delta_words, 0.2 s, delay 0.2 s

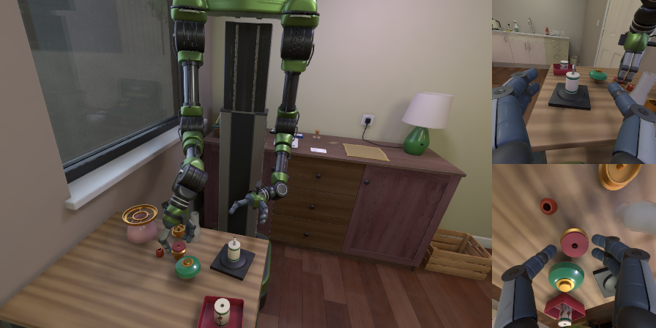R -196 592 639, 0 100 0, 65 0 76, 53, tips 0 -36 146, 12 34 147, -12 35 147. L 37 545 751, -32 0 -95, -95 0 32, 105, tips 0 62 146, 12 -61 147, -12 -61 147. Base. Camera 1420, 2 41 91, 100 -6 0

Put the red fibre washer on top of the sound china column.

R down 11 away 1 close 16t500509500i500492500m500492500 L right 0 open 1t500500500i500500500m500500500 B500500500
